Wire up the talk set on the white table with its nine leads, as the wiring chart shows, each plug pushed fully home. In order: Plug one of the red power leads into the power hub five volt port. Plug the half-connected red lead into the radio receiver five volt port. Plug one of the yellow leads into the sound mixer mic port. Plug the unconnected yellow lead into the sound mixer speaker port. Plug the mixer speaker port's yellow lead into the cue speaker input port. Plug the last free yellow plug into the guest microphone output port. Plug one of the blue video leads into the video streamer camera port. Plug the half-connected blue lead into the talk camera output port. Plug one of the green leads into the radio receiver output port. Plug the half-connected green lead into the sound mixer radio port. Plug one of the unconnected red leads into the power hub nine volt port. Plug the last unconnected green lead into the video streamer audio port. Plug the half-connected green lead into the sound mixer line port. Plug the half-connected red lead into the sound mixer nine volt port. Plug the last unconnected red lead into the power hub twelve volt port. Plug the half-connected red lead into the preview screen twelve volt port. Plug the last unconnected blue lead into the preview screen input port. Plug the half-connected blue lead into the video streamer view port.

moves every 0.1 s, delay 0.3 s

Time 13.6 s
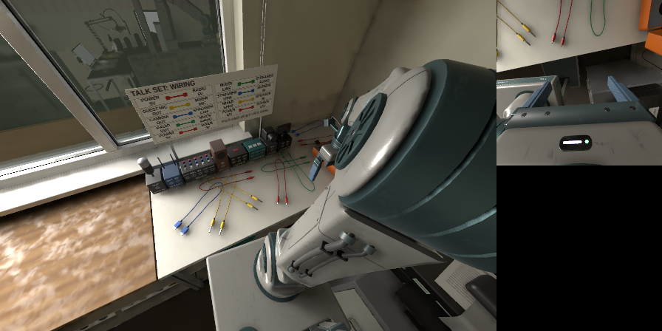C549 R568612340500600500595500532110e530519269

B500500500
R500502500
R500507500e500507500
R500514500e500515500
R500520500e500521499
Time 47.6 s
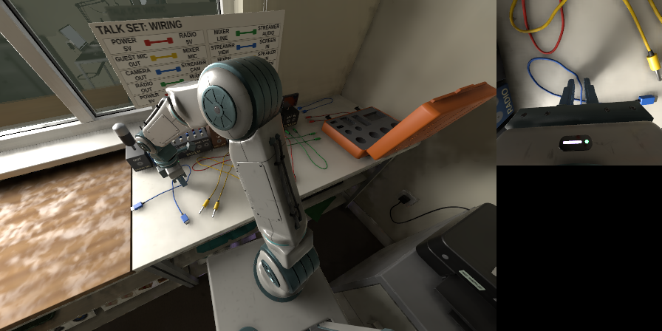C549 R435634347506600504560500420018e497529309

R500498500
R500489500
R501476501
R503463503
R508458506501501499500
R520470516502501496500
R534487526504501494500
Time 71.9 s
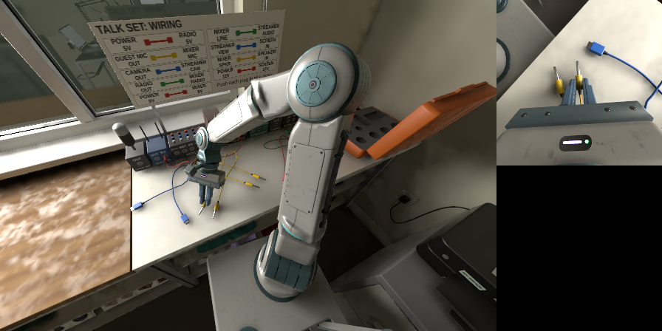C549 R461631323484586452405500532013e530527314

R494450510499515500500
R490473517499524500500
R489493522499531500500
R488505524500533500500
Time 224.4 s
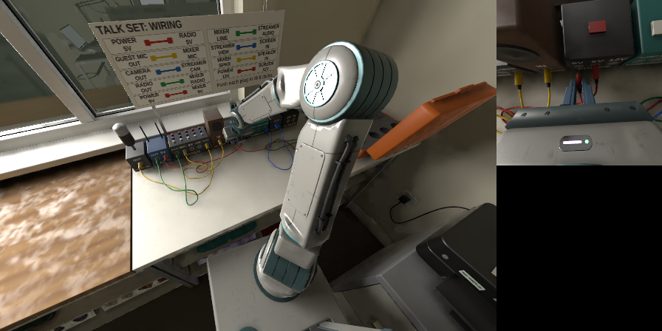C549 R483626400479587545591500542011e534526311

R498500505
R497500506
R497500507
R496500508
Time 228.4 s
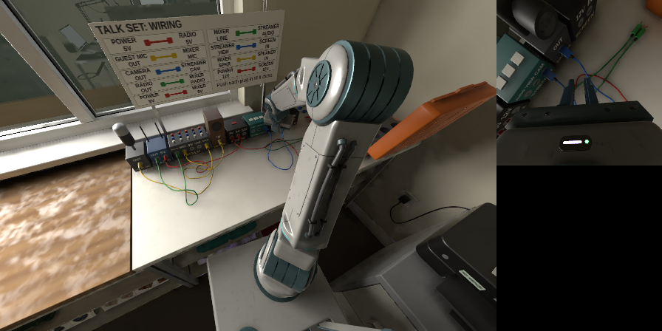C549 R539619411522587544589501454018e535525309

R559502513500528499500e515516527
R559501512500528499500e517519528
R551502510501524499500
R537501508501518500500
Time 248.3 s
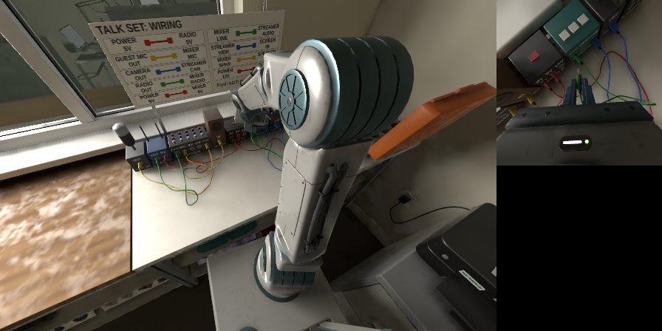C549 R502609397508587549599500483010e522520294

R448510483500483500500
R448510483500483500500e497502510
R448511484500483500500
R449511484500483501500
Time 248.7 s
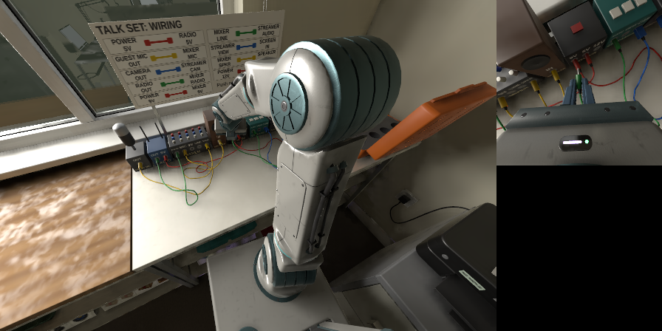C549 R481613391497586550600500507010e520520294

R450512485499484501500
R457514488500487500500
R469517492500490500500
R482520497500494500500
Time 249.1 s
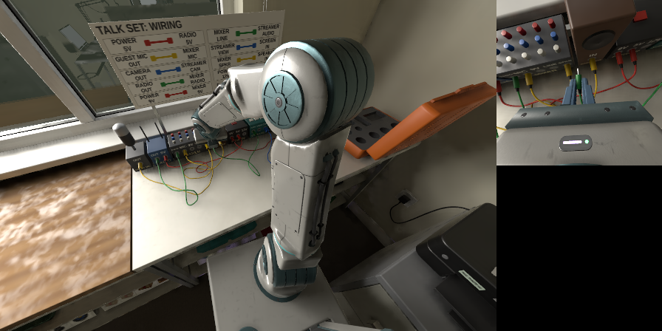C549 R459618384485586548595500531010e518521298

R493517501
hold
R500502500
hold
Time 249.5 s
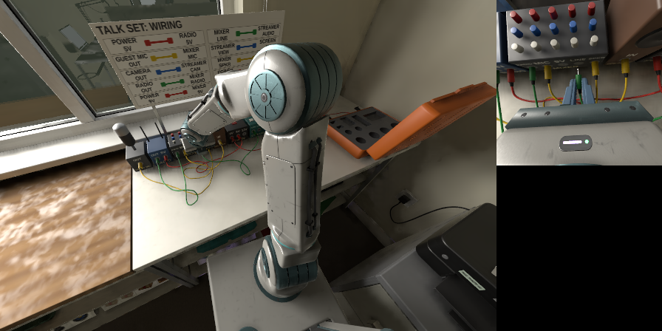C549 R448625382480587546591499542010e514524305

hold
hold
hold
R500498503500500501500
R501497505
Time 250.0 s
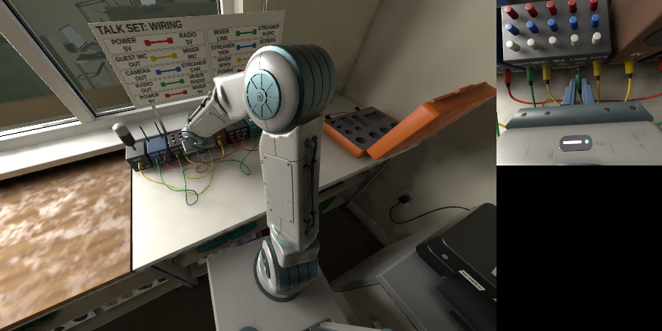C549 R448626382480587546591500542010e513525307

R501497506
R499499505
R498500505
R497500505
R498499506
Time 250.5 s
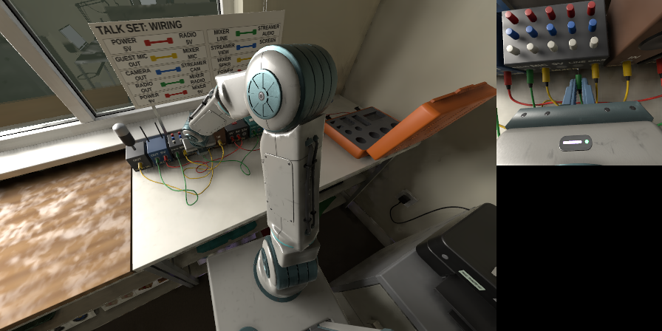C549 R448625383479586546591500542010e513525308

R497499506
R497500507
R497500507
R497500507
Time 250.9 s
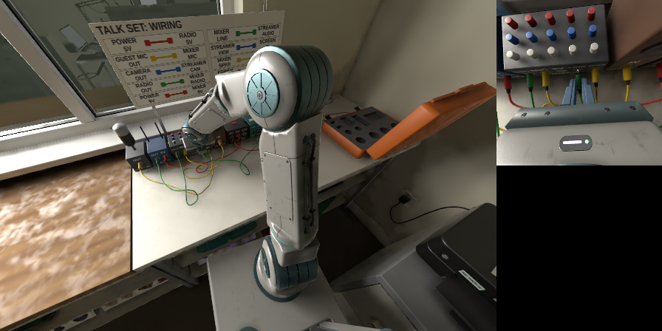C549 R447625385479587545591500542010e513525310

R496500509
R496500508
R498500504
R500501501500500500500
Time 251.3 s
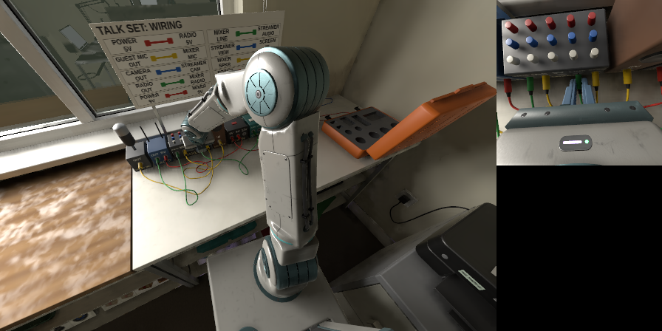C549 R446625387479587545591500542010e512526311

R500500501
hold
hold
hold
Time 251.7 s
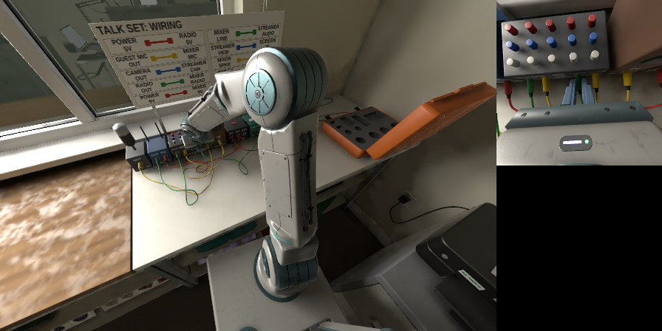C549 R446625388479587545591500542010e512526312

hold
R500500502501500501514
R500500502501500501507
hold
hold
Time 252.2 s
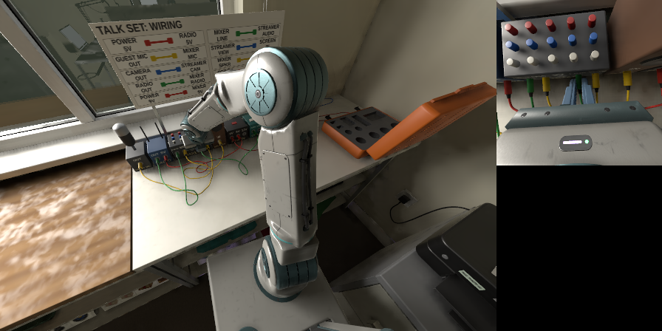C549 R446625388479587545591500542016e512526312

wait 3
R502493496
R505482490
R514477486500508500500
R524482485500519500500
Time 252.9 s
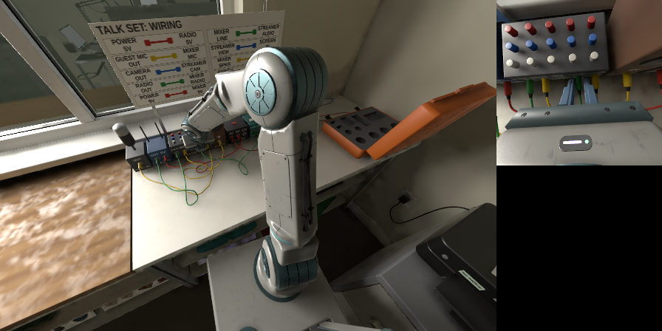C549 R446625388479587545591501542017e512526311

R531491486500527500500
R534497487500531500500
R535500490500533500500
R535501490499533500500
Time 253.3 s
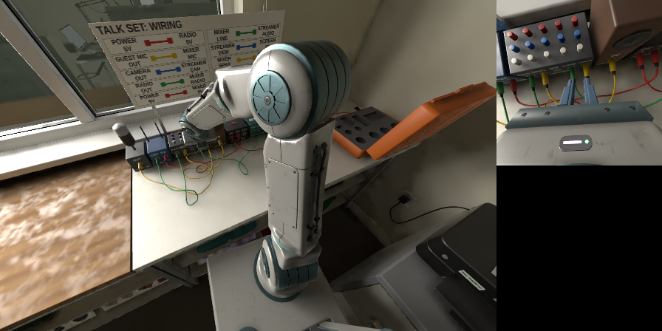C549 R453618382486586548597501526017e515523302

R535501490499533500500
R535502490500533500500
R534501490500533499500
R534501490500532499500
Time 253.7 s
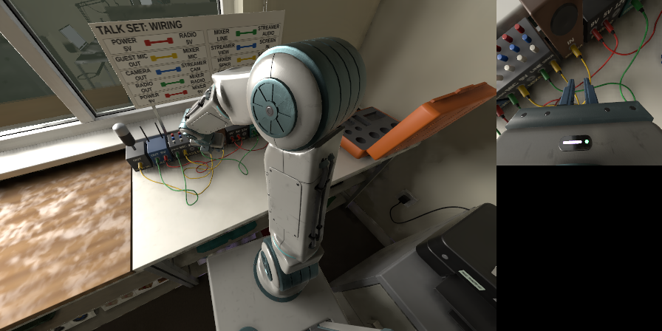C549 R468618378508587549598502480017e514521295

R534501490499532500500
R535501489499533500500
R535501490500533500500
R534502490500533500500
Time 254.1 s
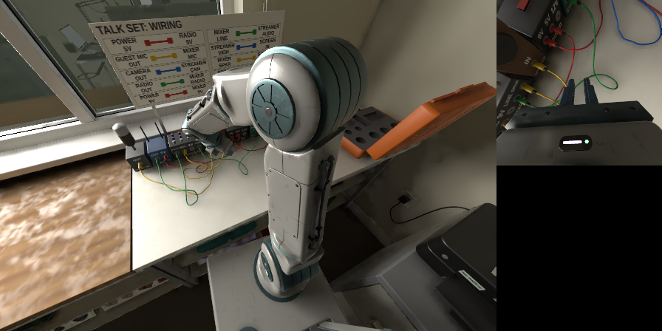C549 R482618373530587540579501439017e514521295

R534502489500533500500
R535501489499533500500
R535501489499532500500
R535501490499532500500
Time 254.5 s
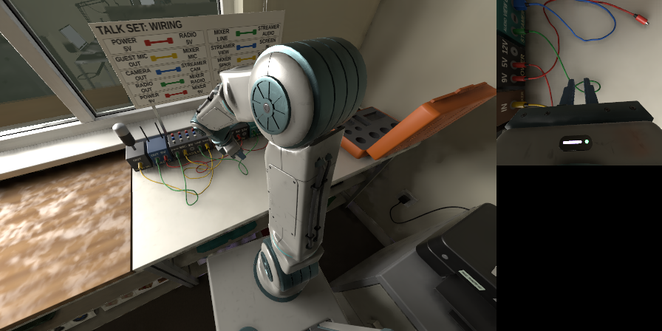C549 R496619369544587522542502409017e515521296

R534501490500532499500
R534501490500533499500
R534501489500533500500
R535501489499532500500
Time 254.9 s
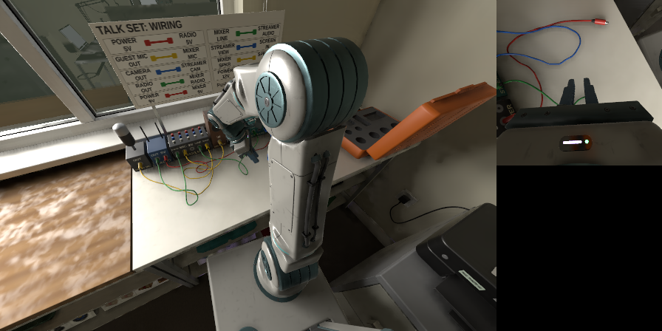C549 R510619365548587500497501400017e516522299

R535501489499532500500
R534501490500532500500
R534501490500533500500e514502507
R534501489500533500500
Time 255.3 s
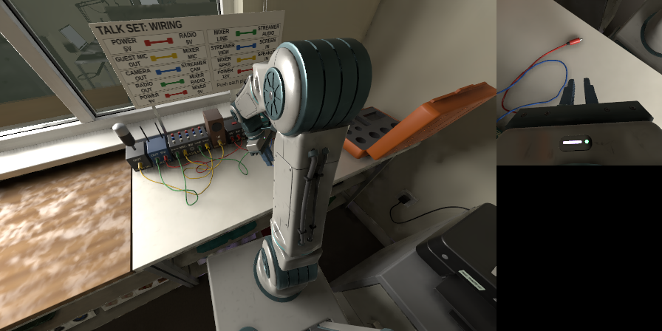C549 R524620360543587477453500412017e518522301

R535501489499532500500
R533501489499531500500
R529501491500527500500
R522501493500521500500
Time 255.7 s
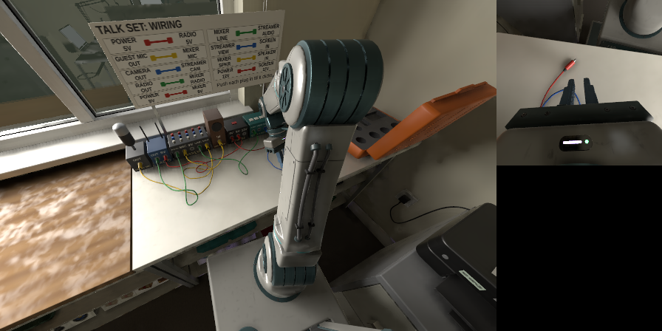C549 R538620356528587460418500443017e523523304

R513500496500513500500
hold
R501500500
R500500500500500500500
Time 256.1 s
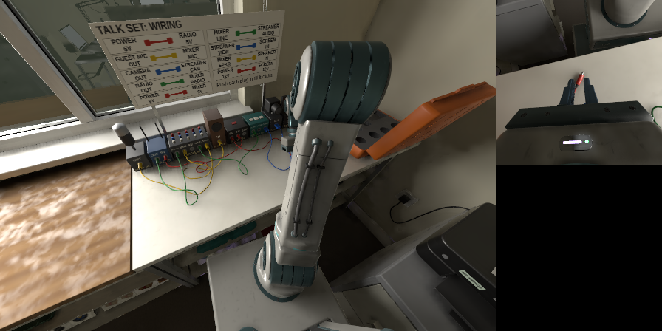C549 R549620353512587453403499475017e528524307

R500500500500500500512
R499505498499501499500
R498511494499503499500
R498520494499504499500
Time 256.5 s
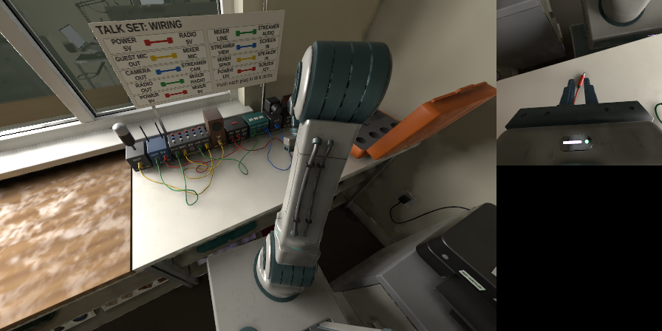C549 R550621353510587452403499477018e528524307

R499527496
R499527499
R500522499
R500513500
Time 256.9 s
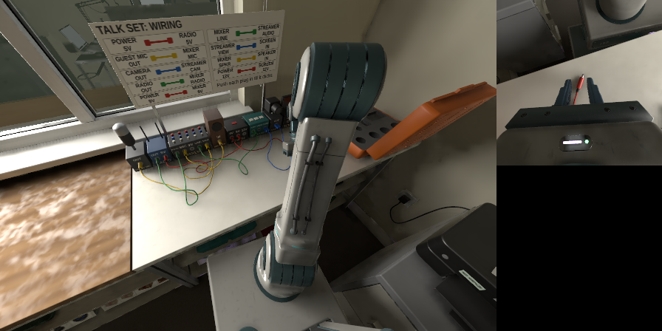C549 R549626351510587451402500481029e528524309

hold
hold
R500500500500500500471
hold
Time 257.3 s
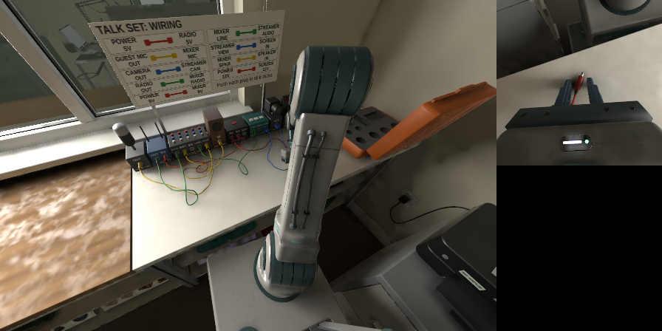C549 R549634351510586451402500481029e529527314

hold
hold
hold
hold
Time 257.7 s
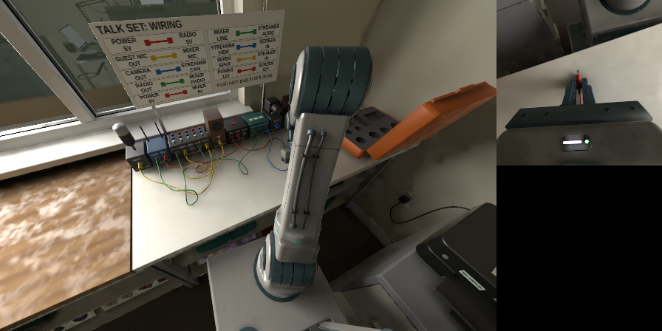C549 R549634351510586451402500481011e529527314

hold
R497498498500495500500
R492494496500489500500
R485490494500480500500
R479488493500473500500
R474487493500469501500
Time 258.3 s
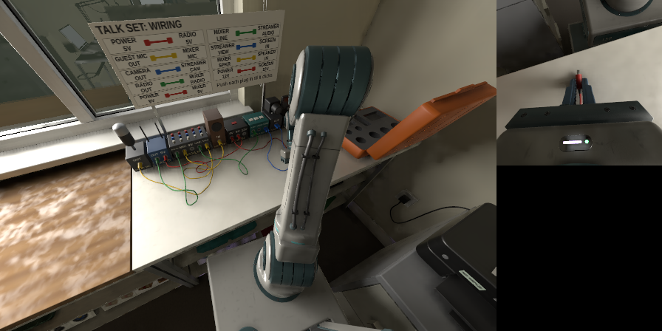C549 R548634350512586451403500477011e528526314

R471487493500467501500
R470488494500467501500
R469490495500467500500
R469491497500468500500
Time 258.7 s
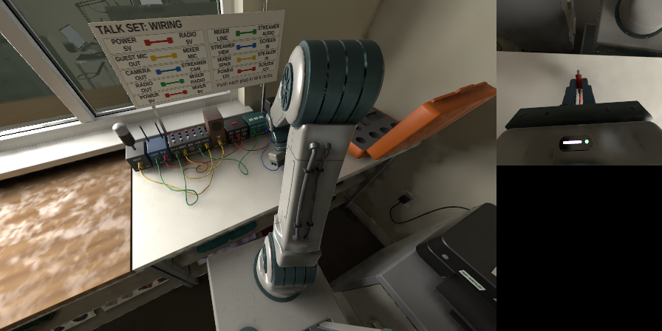C549 R539629347529587459418500442011e524523305

R468492497500467500500
R468492497500467500500
R468492497500467500500
R467492498499467501500
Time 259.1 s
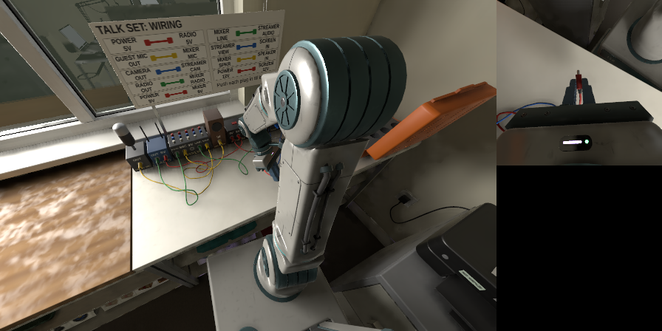C549 R527625346544587477454500411011e521520294

R466492500499467501500
R465494504500467500500
R464495508500467500500
R462497513500467501500
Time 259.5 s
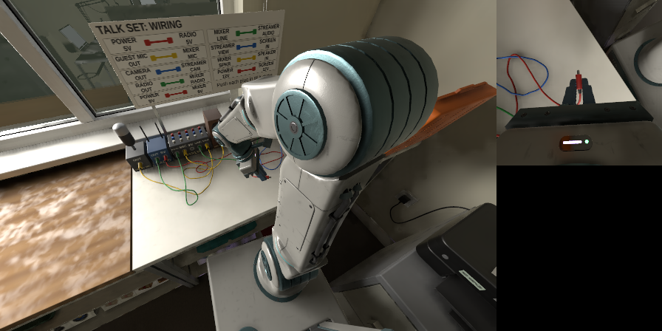C549 R513621344550587500500500400011e520519285

R460498517500467501500
R458499520500467500500
R457500522500467500500
R457500523500467501500
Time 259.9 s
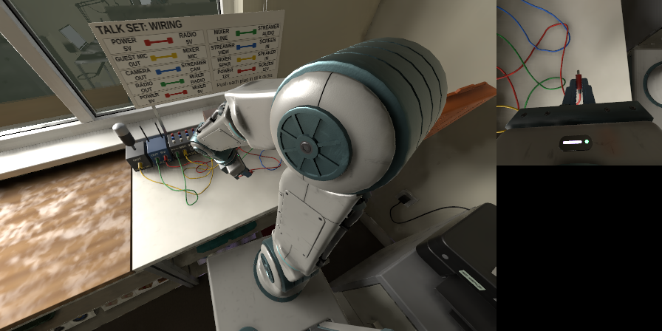C549 R498620348545587522545500411011e520519281

R457500523500467501500
R457500523500467501500
R457500523501467501500
R457500523501467501500
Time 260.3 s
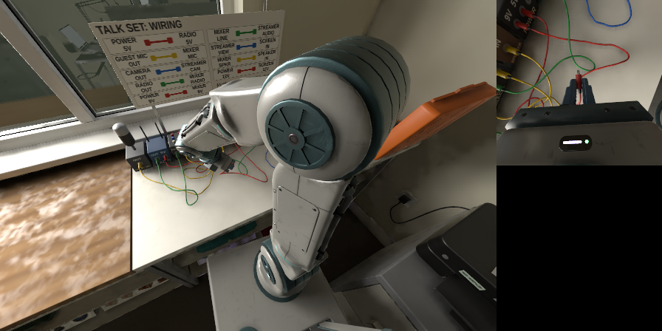C549 R480619357530587540581500441011e517519284

R457500523500467501500
R457500523500467501500
R458499523500467501500
R460501522501469501500
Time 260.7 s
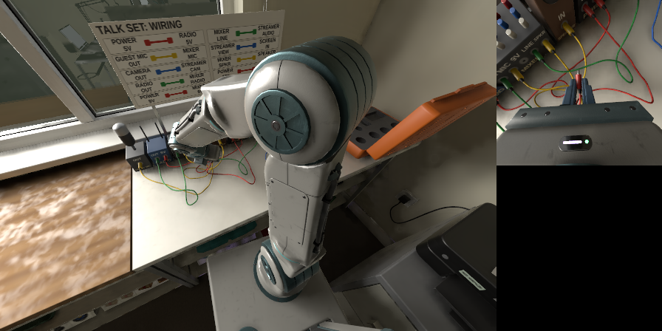C549 R462619367508587549599500484011e514520290

R465505521501473501500e497507530
R475512516500481501500e497508529
R487518511500490501500
R494516505500496500500
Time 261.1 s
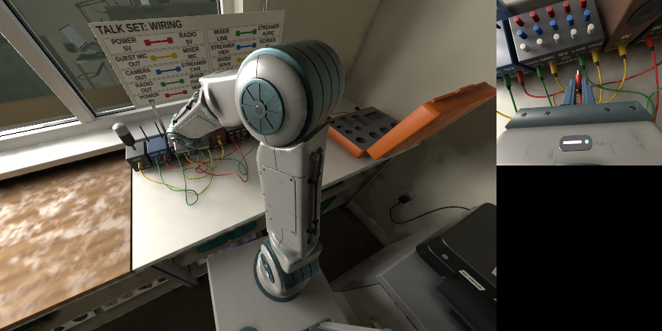C549 R445620376486586548596500529011e511522298

R498508502
hold
hold
hold
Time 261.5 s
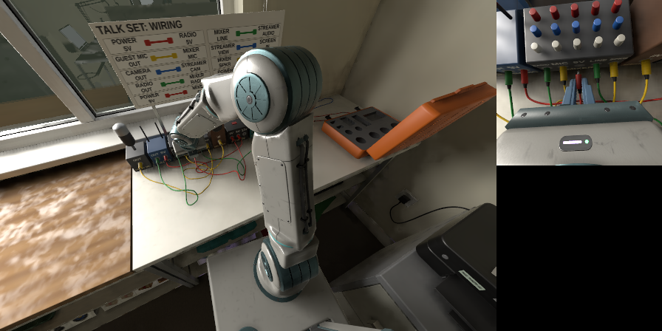C549 R440626380479586546591500542011e509525307

R501500501
R501499503
R500499505
R499499506
R498500506
R498500506
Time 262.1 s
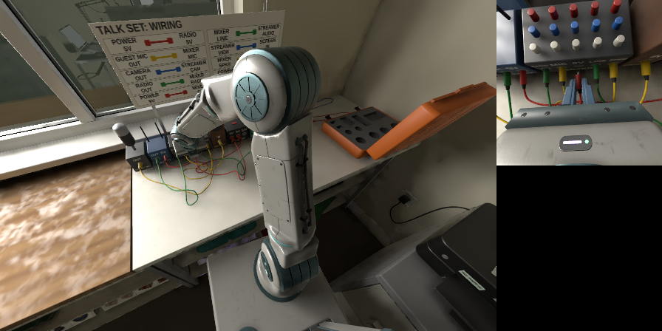C549 R440626380479586546591500542011e509525308

R498499506
R498499507
R497499507
R496499508
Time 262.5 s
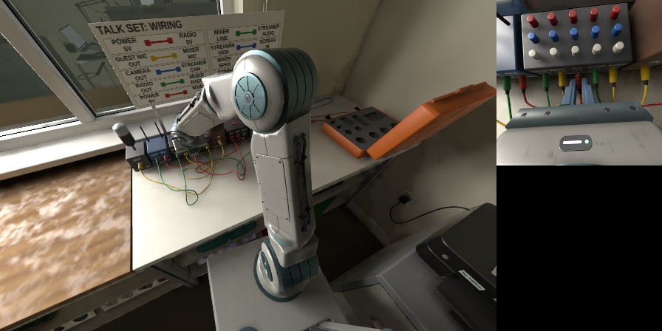C549 R440626382479587545591500542011e508526310

R497500507
R499500503
R500499500
hold
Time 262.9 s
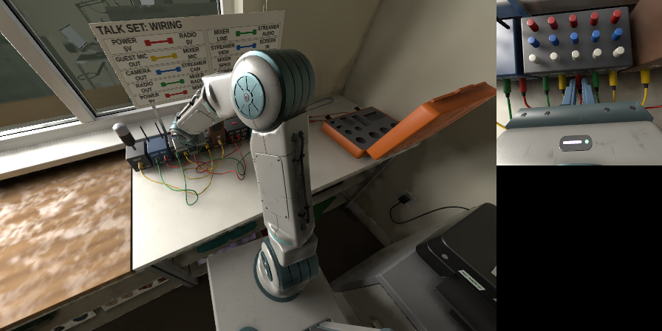C549 R439626384480587545591500542011e508527312

hold
R501499500500500500514
R501499500500500500507
hold
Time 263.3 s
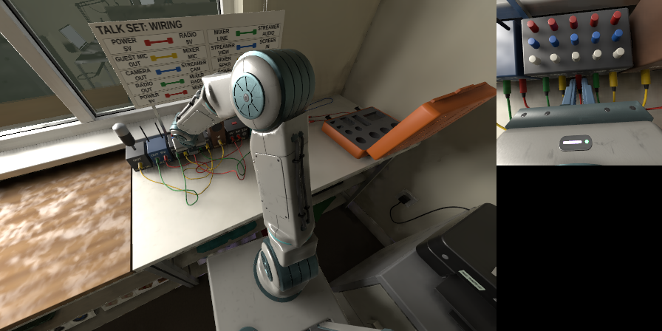C549 R439626384479587545591500542011e508527311

hold
hold
R500500500
R500498499
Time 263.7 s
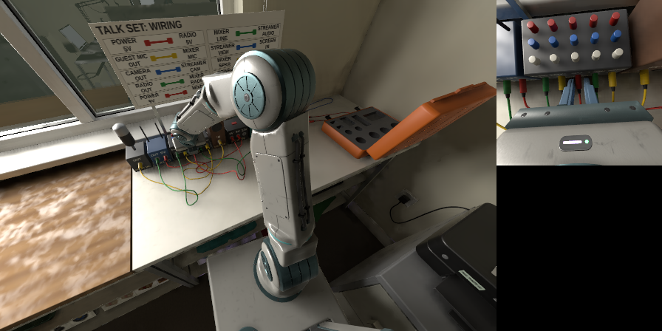C549 R439625384479587545591500542018e508527311

R502491495
R504483491
R505479489
R505481491
R503489495
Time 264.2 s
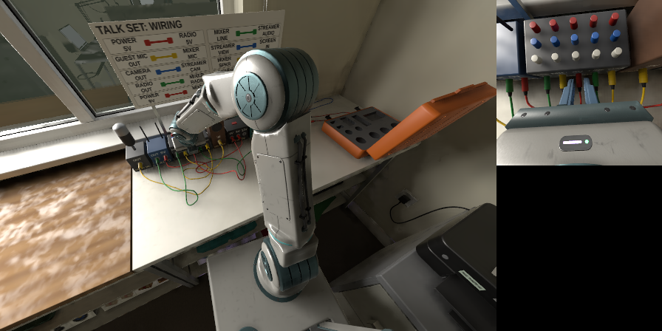C549 R440623383479587545591500542018e509526310

R501496498
hold
hold
R500499500
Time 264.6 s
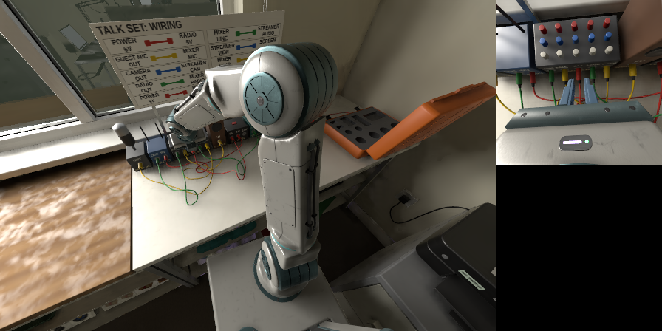C549 R441617379479587545591500542018e512523304

R500495500e501495501
R500487500e501487501
R500479501e500480500
R500473500e501477498
R500472500e501477497
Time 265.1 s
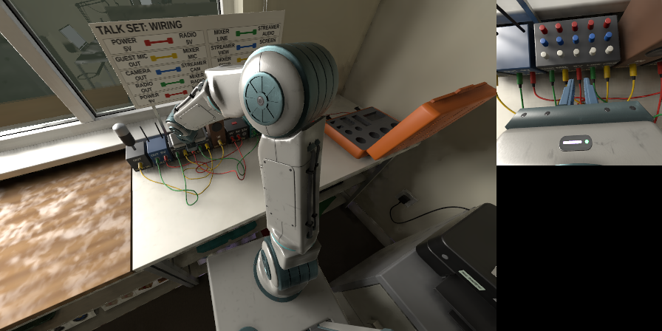C549 R441617379479587545591500542018e512523304

R501476500e501478499
R500479500e500479500
R500481500e500479501
R500479500e500479500
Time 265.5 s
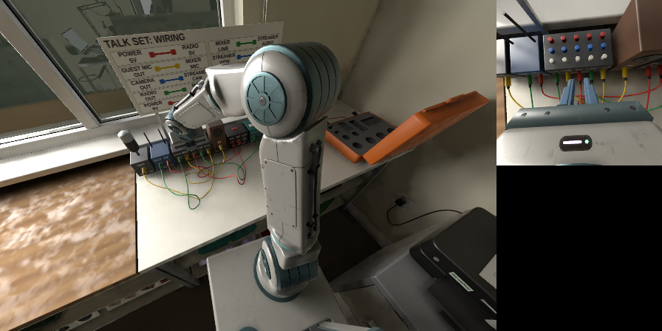C549 R441615379479587545591500542018e513523303

R500481500e499479501
R500487500e498482503
hold
hold
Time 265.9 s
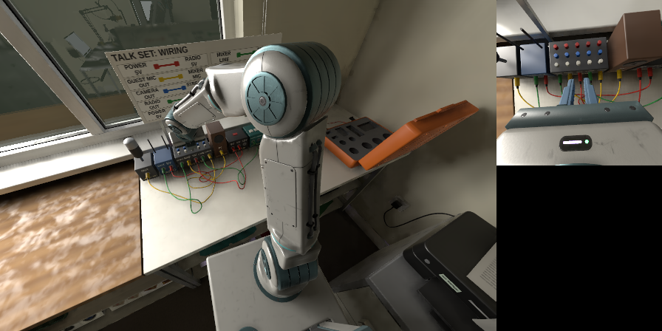C549 R441615379479587545591500542018e513523303

hold
hold
hold
R513501504500500500538
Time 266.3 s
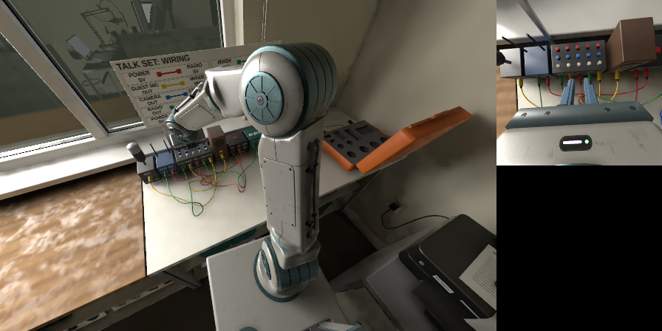C549 R441617379479587545591500542018e512524304

R527503509500499500500
R542505514499497500500
R549506517499496500500
R554506519499496500500
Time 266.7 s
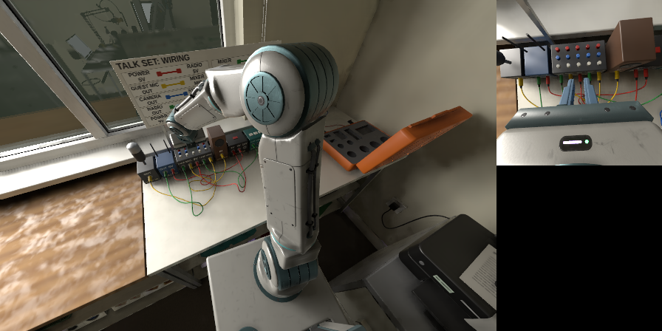C549 R442617380479587545591500542020e513523303

R555506519500497500500
R555506519500497499500
R555507518499496499500
R555507518499496499500
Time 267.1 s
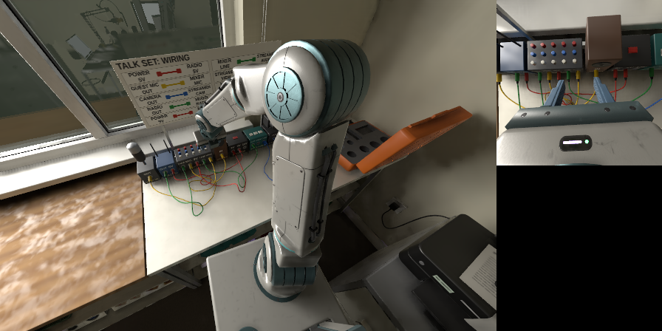C549 R461620386477587543589500546056e520522302

R555507519499496500500
R554507519500496500500
R555507519500496499500e535509512
R554507520499496499500
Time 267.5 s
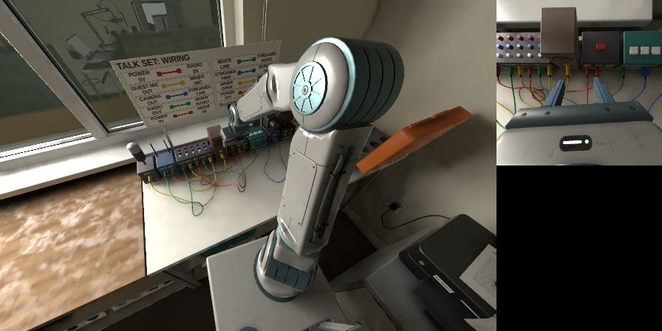C549 R484622394476588541586500551056e529523303

R554507521499496499500
R553508523499497499500
R552509525500497499500
R550510527500496500500
